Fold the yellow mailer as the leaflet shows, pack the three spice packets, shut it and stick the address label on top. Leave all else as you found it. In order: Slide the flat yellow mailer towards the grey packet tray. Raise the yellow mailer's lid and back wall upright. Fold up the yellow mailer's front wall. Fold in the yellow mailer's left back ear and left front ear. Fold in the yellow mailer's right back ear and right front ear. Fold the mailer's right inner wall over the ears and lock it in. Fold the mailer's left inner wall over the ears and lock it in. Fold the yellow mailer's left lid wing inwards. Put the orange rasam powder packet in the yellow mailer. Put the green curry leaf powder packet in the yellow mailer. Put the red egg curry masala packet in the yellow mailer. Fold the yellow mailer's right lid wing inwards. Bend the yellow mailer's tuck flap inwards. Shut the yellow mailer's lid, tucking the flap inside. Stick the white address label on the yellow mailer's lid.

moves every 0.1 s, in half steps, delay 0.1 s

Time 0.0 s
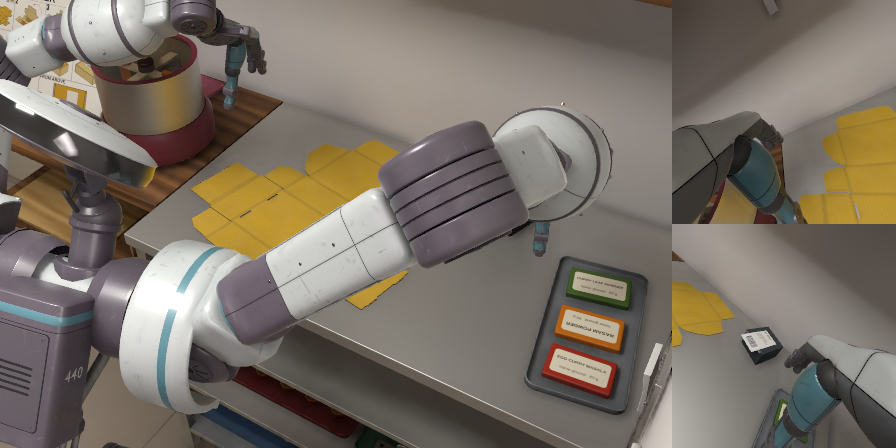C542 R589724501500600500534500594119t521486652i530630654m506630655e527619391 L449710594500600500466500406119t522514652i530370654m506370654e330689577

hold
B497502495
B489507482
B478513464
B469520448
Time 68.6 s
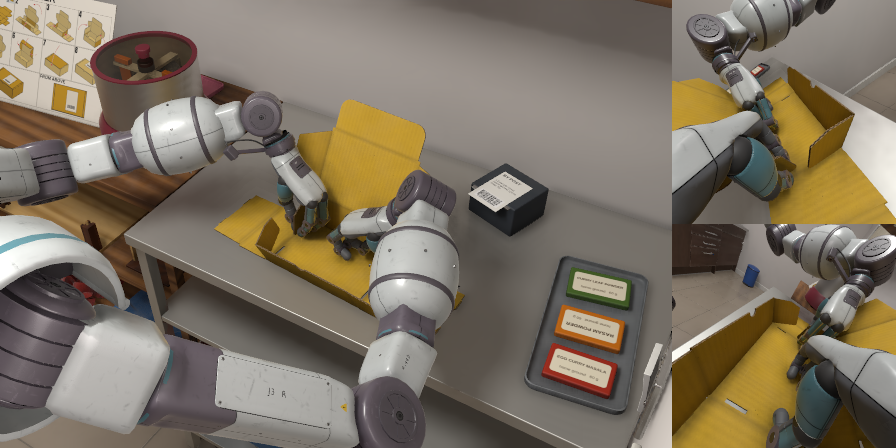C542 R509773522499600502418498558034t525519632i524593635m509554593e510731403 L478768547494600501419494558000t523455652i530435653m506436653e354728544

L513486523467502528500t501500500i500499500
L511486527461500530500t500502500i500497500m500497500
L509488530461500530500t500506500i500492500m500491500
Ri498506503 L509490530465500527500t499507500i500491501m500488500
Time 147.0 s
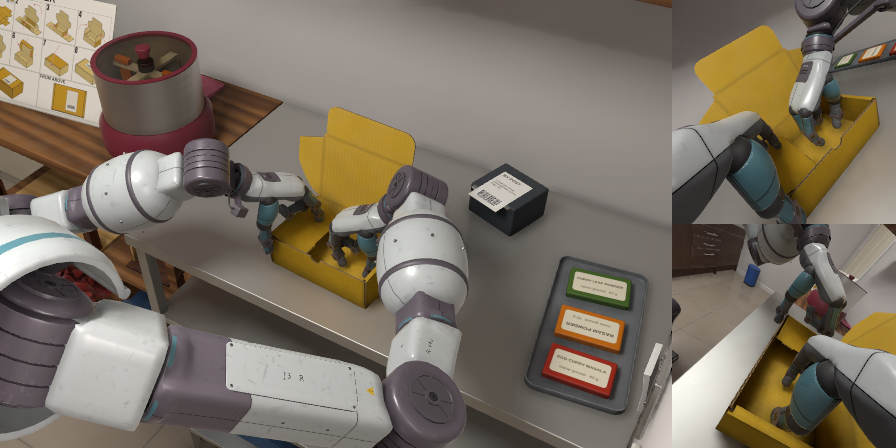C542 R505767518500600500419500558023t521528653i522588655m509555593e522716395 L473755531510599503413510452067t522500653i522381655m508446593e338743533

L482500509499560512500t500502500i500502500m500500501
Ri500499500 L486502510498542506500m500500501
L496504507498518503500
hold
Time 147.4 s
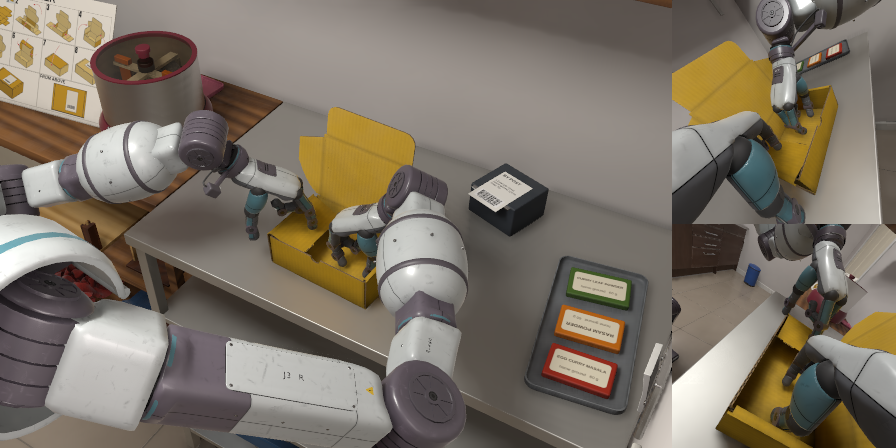C542 R505768518500600500419500558023t521528653i522588654m509555593e522716395 L469754532504600501401504484067t521501654i521381654m508446593e334737539

hold
L506506513499526502500i500502500
L506508523499550502500t500497500i500505500
L513508528497558501500t500493500i500508500
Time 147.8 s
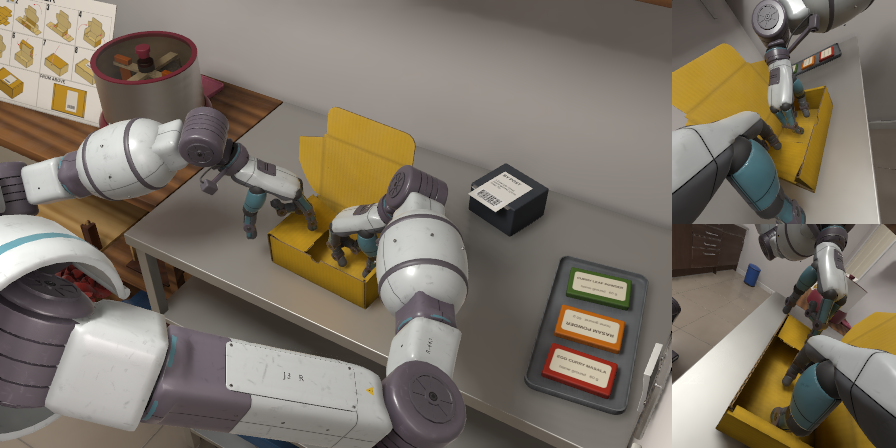C542 R505768518500600500419500558023t521528653i522588654m509555593e522716395 L469754533503600501400504497067t521501653i521382654m508446593e334733542

L520510525497556498500t500490500i500511500
Rt501499501i500499501 L521510519496546495500t500490500i501512501
L520512513496534492500t500490500i501513501
L517512507495518489500t500490500i501513501
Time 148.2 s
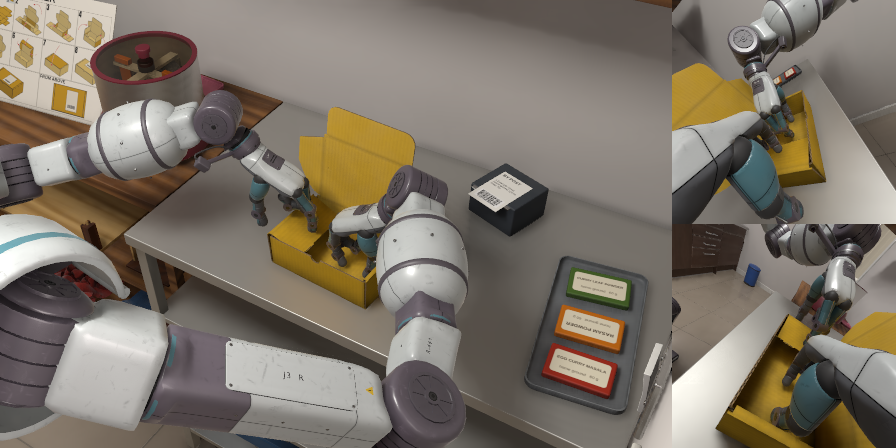C542 R505768518500600500419500558023t522528653i522588655m509555593e522716395 L472755537506600498406507533051t522491654i521392655m508446593e337729545

L513514502495506489500t500491500i500511500
L510516499494500487500t500491500i500510500
Ri499500500 L511518498493500486500t500492500i500505500
L512516501493500488500t500501500i501503500m500500499
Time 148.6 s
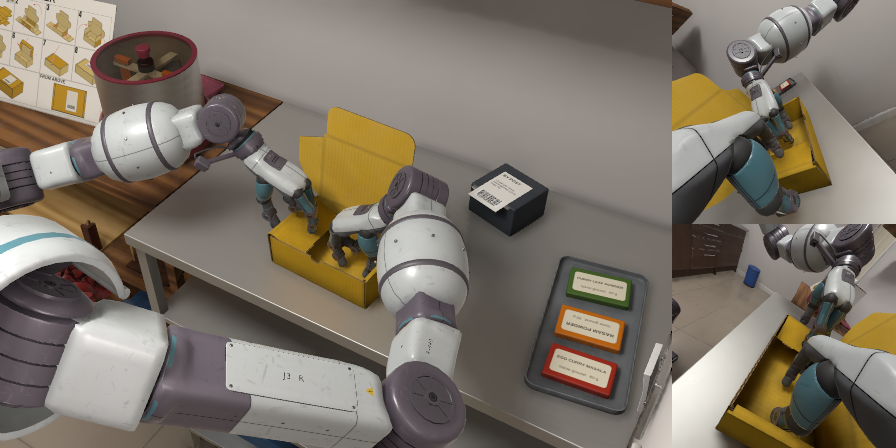C542 R505767518499600500419499558023t522528653i522587655m509555593e522716395 L475757536516598494409517537035t521480654i521403655m508446593e335733542

Ri500501500 L513514499t500501499i501503499m500500498
L513514499501498503500t500496499i501509499m500500497
L512514501503498509500m500500497
L508512503503500509500i500506500
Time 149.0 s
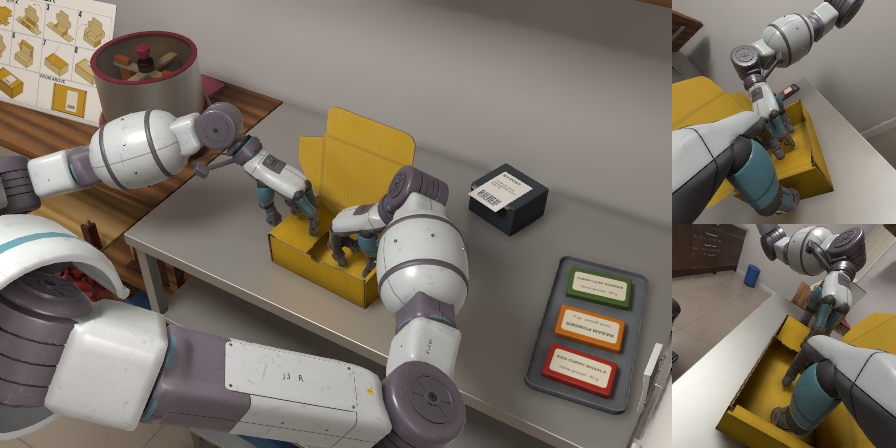C542 R505767518500600500419499558023t522528653i522588655m509555593e522716395 L477758535520598492410521537032t521479653i522407654m508446591e335734541

Lt500495500i500505500m500500498
Ri499501500 Lt500494500
Li501505499
L505508503t501494499i501506499
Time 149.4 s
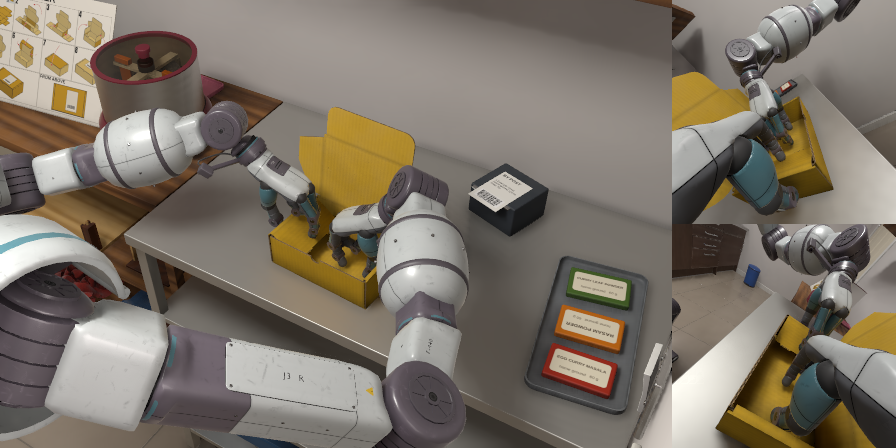C542 R505767518500600500419500558023t522528653i522588655m509555593e522716395 L477759535516599494409517538028t521476653i522410655m509446588e337733542

L502512504498498499500t501493499i501507499
L499516504498498496500t500493499m500500499
L496514507498500496500t500492499i500507499
L494512508498500496500t501492499i501507499m500500499
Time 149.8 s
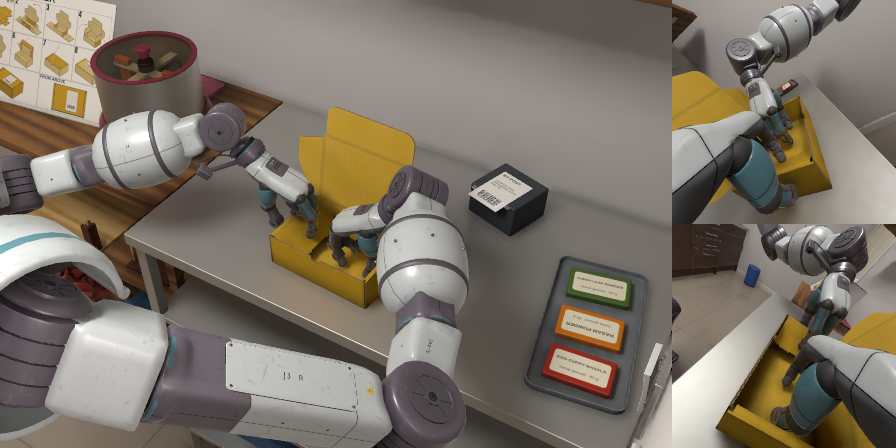C542 R505767518500600500419500558023t522528653i522588655m509555593e522716395 L476760536518598493409519537022t521473653i523414654m509446588e335734541

Rt501498501i500502500 L494510508498500496500i501508499m500500499
L496510509498500496500i501508499
L496508509498500496500t501496500i501509499
Ri499501500 L496506509498500496500t500497500
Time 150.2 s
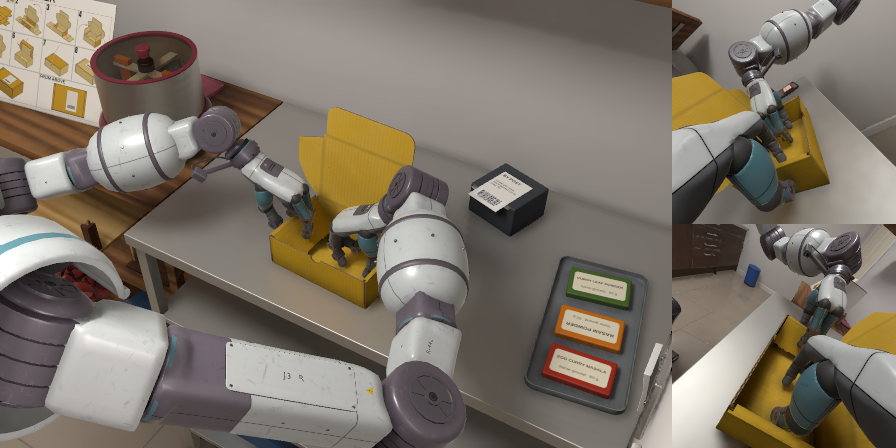C542 R505767518500600500419500558023t522528653i522588655m509555593e522716395 L475760536520598492410522537016t522467652i523416654m509446587e333735540

L496506509498500496500t500496500i501509498
L496504509498500496500t500494499i501510498
Rt501497501 L496504509498500496500t500493499i501511498m500500499
L497504508498500496500t500493499i501511498
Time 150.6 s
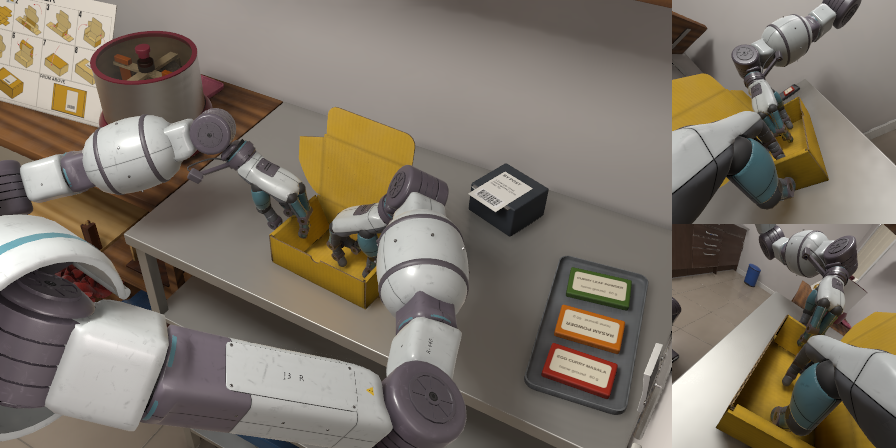C542 R505768518500600500419500558023t522529653i522589655m509555593e522716396 L474761537524597491411526537008t522462652i523420654m509446587e330736540

L497506508498500496500t501493499i502512497
L498506506498500496500t500492498i502513496m500499499
L501504506498498496500t500492498i502515496
Rt500496501 L501504506497498498500t501491498i503516496m500499499
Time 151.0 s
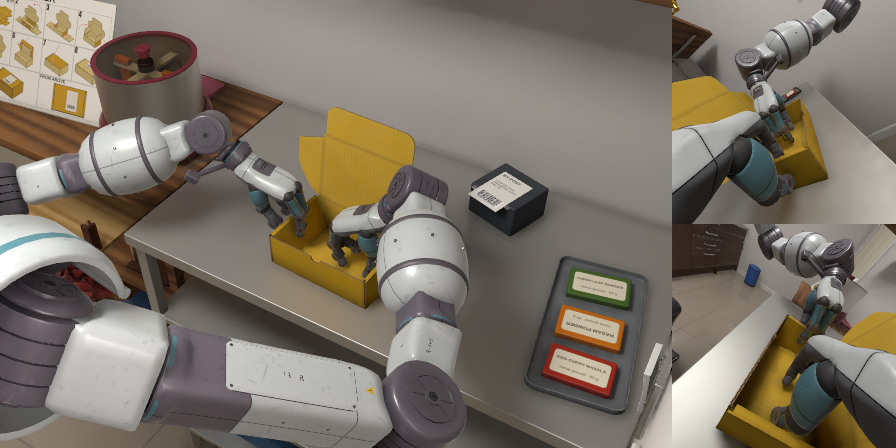C542 R505768518500600500419500558023t522528653i522589655m509555593e522716396 L473761538527596489411529537004t522458651i523422654m509446585e328737539

L501504506498500499500t501490497i503516495m500500499
Lt501488497i503518495
Lt501487496i503519494m500500499
Lt501486496i503520493m500500498
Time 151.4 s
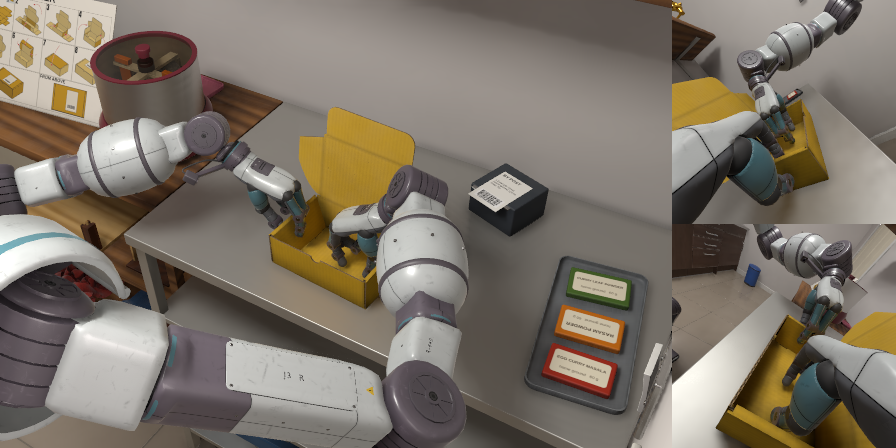C542 R505768518500600500419500558023t522528653i522588654m509555593e522716396 L473761538528595489412530536003t522458652i524423655m509445584e328737538

Lt501485496i503521493
L501504506498500499500t501485495i503522492
L499504504498500496500t501484495i503523492m500500499
Rt501496501 L499504504498500496500t502483494
L501502506498500496500t502482494i504525491m500500499
